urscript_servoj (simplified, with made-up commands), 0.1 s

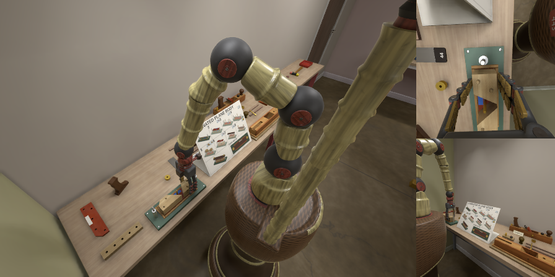R joints -14 4 49 110 -1 16 -62, 403 94 62, 1 0 -100, -97 22 -1, 65. Torso joints 348. Base. Camera 50 516 914, 36 -63 -69, -86 -51 2
servoj([-0.2490, 0.0661, 0.8572, 1.9223, -0.0146, 0.2857, -1.0824])
rq_move(129)
set_torso([0.348])
set_base([0.000, 0.000, 0.0000])

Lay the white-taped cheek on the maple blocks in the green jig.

servoj([-0.2495, 0.0588, 0.8530, 1.9271, -0.0132, 0.2925, -1.0834])
set_base([0.000, 0.000, 0.0001])
